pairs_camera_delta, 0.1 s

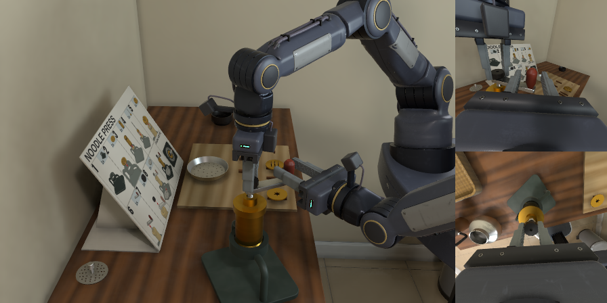R 44 57 848, 0 87 49, 26 -47 84, 27. L 122 34 869, -65 -38 66, 76 -33 56, 42. Base. Camera 731, 0 -87 -50

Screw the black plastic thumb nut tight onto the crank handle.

R: position x=+0 y=+0 z=+0 rotation rx=-0.4 ry=+0.0 rz=-0.3 grip=-10 | L: position x=+9 y=+4 z=-8 | base forward=+0 left=+0 turn_left=+0.0
